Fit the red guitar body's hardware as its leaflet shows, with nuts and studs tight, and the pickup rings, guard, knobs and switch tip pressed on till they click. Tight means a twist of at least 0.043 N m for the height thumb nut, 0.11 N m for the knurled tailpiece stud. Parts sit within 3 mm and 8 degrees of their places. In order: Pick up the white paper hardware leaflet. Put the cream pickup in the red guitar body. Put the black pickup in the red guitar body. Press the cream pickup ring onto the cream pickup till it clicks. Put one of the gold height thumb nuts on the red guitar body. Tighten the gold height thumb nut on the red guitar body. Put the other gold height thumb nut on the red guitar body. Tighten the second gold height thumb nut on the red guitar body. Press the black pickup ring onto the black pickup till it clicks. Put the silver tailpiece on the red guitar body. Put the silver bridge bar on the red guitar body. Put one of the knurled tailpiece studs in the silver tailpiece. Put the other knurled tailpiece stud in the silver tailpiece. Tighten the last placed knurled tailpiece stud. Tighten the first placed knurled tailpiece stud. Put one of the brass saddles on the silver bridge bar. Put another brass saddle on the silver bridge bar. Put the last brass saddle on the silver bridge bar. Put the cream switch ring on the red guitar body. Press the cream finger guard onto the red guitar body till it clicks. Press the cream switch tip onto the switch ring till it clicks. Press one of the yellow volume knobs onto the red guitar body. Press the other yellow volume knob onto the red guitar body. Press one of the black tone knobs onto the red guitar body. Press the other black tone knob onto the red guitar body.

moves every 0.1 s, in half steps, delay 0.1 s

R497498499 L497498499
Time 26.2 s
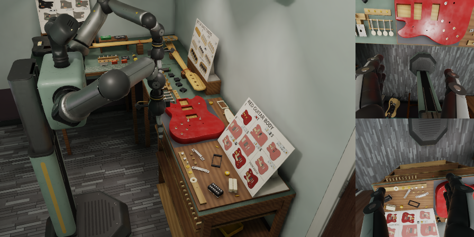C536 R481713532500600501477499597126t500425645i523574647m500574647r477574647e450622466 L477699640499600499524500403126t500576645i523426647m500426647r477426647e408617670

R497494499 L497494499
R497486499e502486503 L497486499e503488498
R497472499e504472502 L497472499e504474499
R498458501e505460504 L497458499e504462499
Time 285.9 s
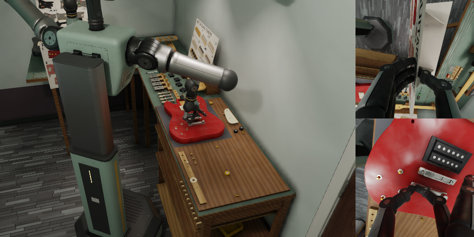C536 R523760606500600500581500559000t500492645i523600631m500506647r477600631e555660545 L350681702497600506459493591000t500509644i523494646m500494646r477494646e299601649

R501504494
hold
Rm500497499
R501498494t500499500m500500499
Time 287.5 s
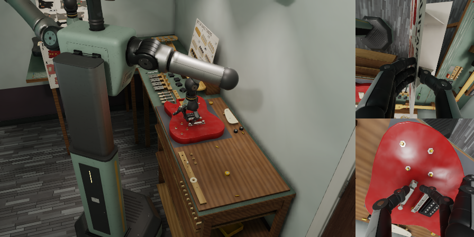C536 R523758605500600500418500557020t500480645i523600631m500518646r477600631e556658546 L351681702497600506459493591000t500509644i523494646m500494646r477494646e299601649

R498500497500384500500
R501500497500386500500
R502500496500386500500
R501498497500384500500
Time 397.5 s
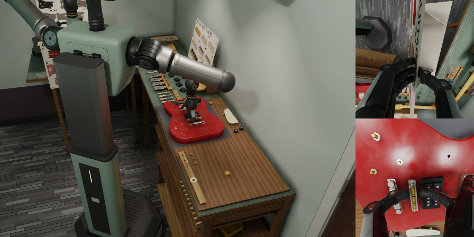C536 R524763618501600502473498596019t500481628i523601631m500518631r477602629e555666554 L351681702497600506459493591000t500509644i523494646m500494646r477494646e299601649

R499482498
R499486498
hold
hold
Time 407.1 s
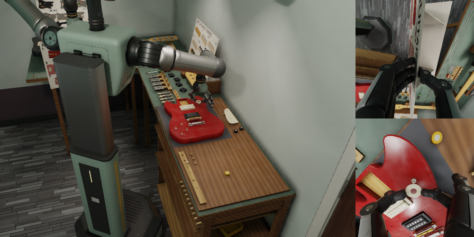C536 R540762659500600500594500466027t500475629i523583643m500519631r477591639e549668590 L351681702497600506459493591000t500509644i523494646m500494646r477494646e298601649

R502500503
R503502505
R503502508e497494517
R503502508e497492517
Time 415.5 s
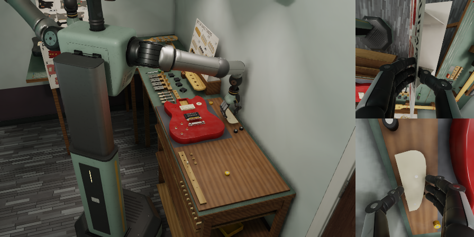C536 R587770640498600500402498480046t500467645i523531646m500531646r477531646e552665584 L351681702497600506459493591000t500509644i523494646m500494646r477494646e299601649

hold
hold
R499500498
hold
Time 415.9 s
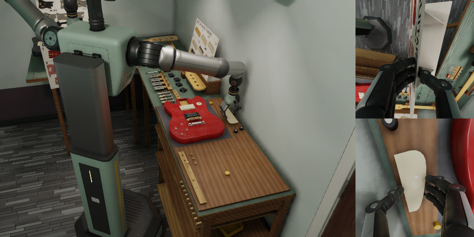C536 R587770640498600500402498480046t500467645i523531646m500531646r477531646e552665585 L351681702497600506459493591000t500509644i523494646m500494646r477494646e299601649

R498502497
R498502497
R499502498
R499498498
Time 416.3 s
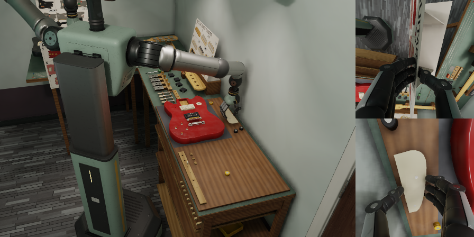C536 R587770640498600500402498480046t500467645i523531646m500531646r477531646e552665585 L351681702497600506459493591000t500509644i523494646m500494646r477494646e299601649

hold
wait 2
Rt500500501
hold
Rt500499500i500498500m500498500r500498500
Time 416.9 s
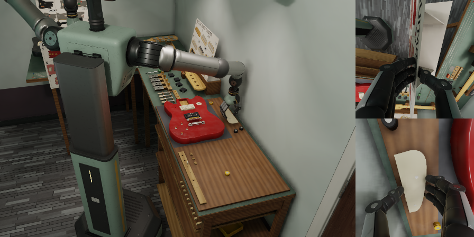C536 R587770640498600500402498480046t500468645i523531646m500531646r477531646e552665585 L351681702497600506459493591000t500509644i523494646m500494646r477494646e299601649

R499500496i500495500m500495500r500495500
hold
Ri500495500m500495500r500495500
Ri500495500m500495500r500495500
Ri500495500m500500501r500495500
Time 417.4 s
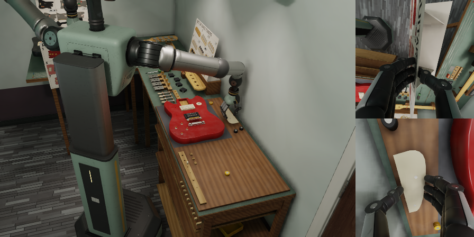C536 R587770639498600500402498480043t500466645i523528647m500527647r477526646e552665585 L351681702497600506459493591000t500509644i523494646m500494646r477494646e299601649

Ri500495500m500501500r500495500
R499500498i500494500r500495500
Rr500495500
Rt500501500i500494499r500495500
Rt500501500i500493499r500494500
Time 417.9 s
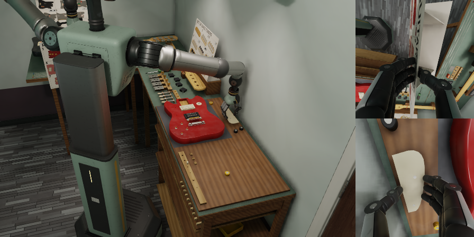C536 R587770639498600500402498480044t500465645i523526647m500526647r477521647e552665585 L351681702497600506459493591000t500509644i523494646m500494646r477494646e299601649

hold
Rt500501500i500494500r500493500
Ri500499500r500493499
Rt500501500r500492499
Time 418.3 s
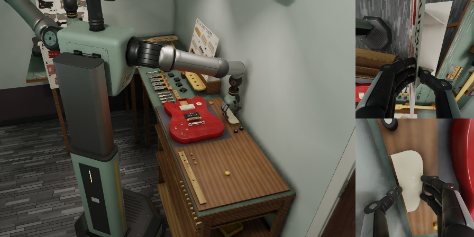C536 R587770639498600500402498480046t500464645i523521647m500527647r477517648e552665585 L351681702497600506459493591000t500509644i523494646m500494646r477494646e299601649

Rt500501500r500492499
Ri500501500r500492499
Rt500501500r500491499
Rr500491499
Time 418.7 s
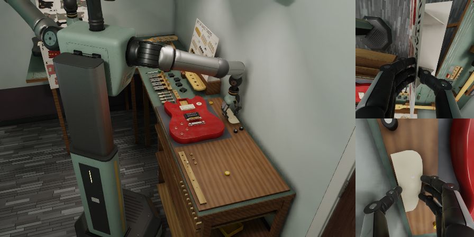C536 R587770640498600500402498480046t500463645i523521647m500527647r477513648e552665585 L350681702497600506459493591000t500509644i523494646m500494646r477494646e299601649

Rr500491499
Rt500504499i500497499m500498499r500496497
Rt500508499i500495499m500496499r500495497
hold
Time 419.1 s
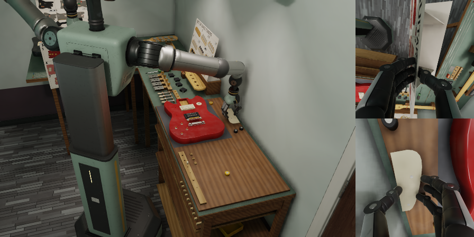C536 R587770640498600500402498480044t500464645i523520647m500526646r477509647e552665584 L350681702497600506459493591000t500509644i523494646m500494646r477494646e299601649

hold
R498502497
R498500497
R498498497
R498494497 Lt500479488i500515492m500514493
R498486497
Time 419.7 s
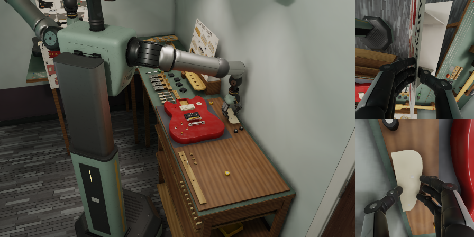C536 R587770640498600500402498480041t500465645i523519647m500523646r477510647e552665584 L351681702497600506459493591000t500509644i523494646m500494646r477494646e299601649

R499476498
R498460497
R493426497
R477406498
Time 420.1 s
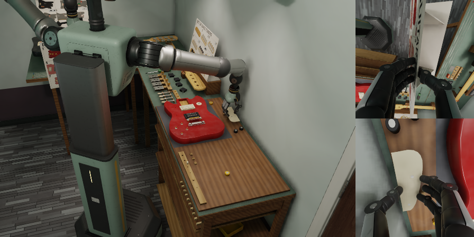C536 R587765639498600500402498480041t500465645i523519647m500523646r477510647e554663582 L351681702497600506459493591000t500509644i523494646m500494646r477494646e299601649

R440422499
R402452500500500500500
R382478498499500498500e506488472
R375494498e503490486
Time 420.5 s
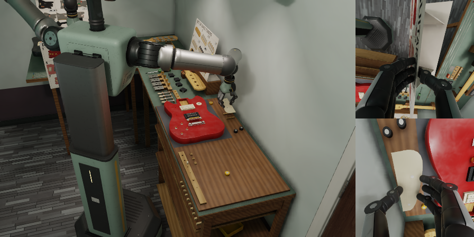C536 R575750640498600500402498480040t500465645i523519647m500523646r477510647e557656573 L351681702497600506459493591000t500509644i523494646m500494646r477494646e299601649

R376500500e500498500
R379500501e499498513
R376498500e498498523
R377498502501502502500e497492535
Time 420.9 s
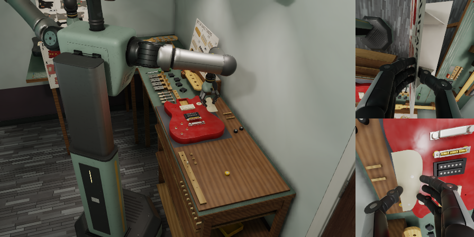C536 R548749640499600499402499480040t500465645i523519647m500523646r477510647e557655572 L351681702497600506459493591000t500509644i523494646m500494646r477494646e299601649

R376500500e494488549
R377500499e490486561
R379502498499500503500e484492570
R394512498e482500567
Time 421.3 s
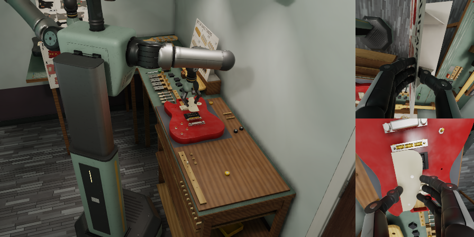C536 R521750640499600500402499481040t500465645i523519647m500523646r477510647e556652581 L351681702497600506459493591000t500509644i523494646m500494646r477494646e299601649

R428534499e480516554
R463544498
R488528496
hold
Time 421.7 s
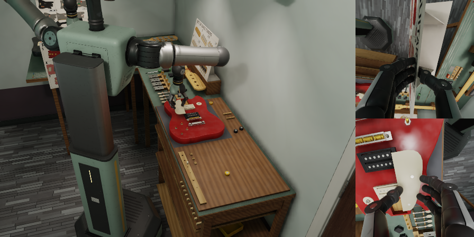C536 R505756640498600499402498481040t500465645i523519647m500523646r477510647e552655592 L350681703497600506459493591000t500509644i523494646m500494646r477494646e299601649

hold
hold
R499500498
R497502495500496500500
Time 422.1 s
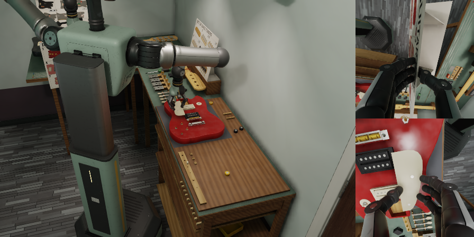C536 R504757640498600499402498481040t500465645i523519647m500523646r477510647e552655592 L351681702497600506459493591000t500509644i523494646m500494646r477494646e299601649

R496504491500494500500
R495506489500494500500
R495506489500494500500
R496504491500494500500
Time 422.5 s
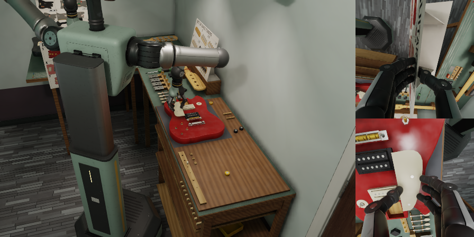C536 R504758639498600499403498478040t500465645i523519647m500523646r477510647e552656592 L351681702497600506459493591000t500509644i523494646m500494646r477494646e299601649

R496504491500494500500
R496506491500494500500
R497506492
R499506496500498500500
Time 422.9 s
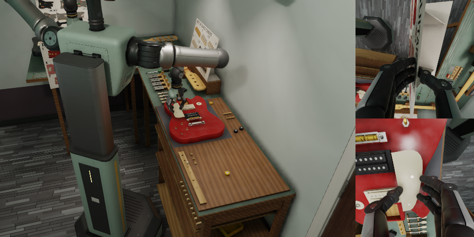C536 R503759637498600499404498473040t500465645i523519647m500523646r477510647e552657592 L350681702497600506459493591000t500509644i523494646m500494646r477494646e299601649

R501508497
R501510497
R499510498
R499506498
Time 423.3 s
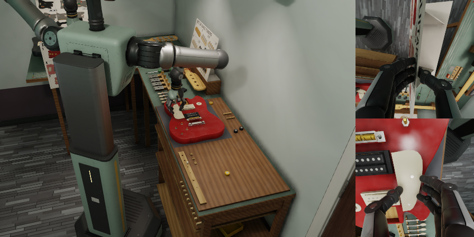C536 R503761637498600499404498473040t500465645i523519647m500523646r477510647e552658592 L351681702497600506459493591000t500509644i523494646m500494646r477494646e299601649

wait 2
R501500497
R501504497
R501508497
R501510497
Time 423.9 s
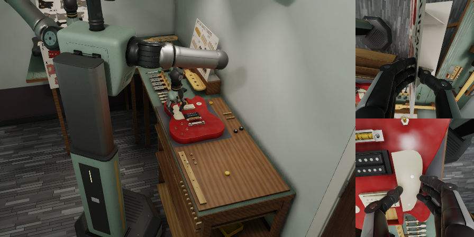C536 R502762637498600499404498473040t500465645i523519647m500523646r477510647e551658592 L350681702497600506459493591000t500509644i523494646m500494646r477494646e299601649

R501512497
R501514497
R502516499
hold
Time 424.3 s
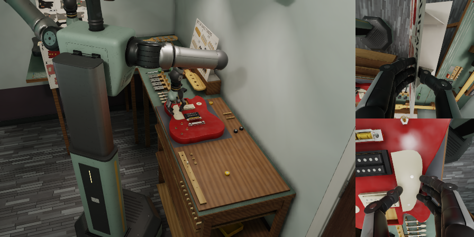C536 R502763637499600499404499472041t500465645i523519646m500523646r477510647e551659592 L350681702497600506459493591000t500509644i523494646m500494646r477494646e299601649

hold
hold
R502500499500500500500
hold
hold
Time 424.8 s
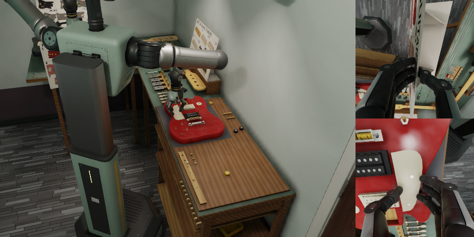C536 R502763637499600499404499472041t500465645i523519647m500523646r477510647e551659592 L350681702497600506459493591000t500509644i523494646m500494646r477494646e299601649

hold
R501498497
hold
hold
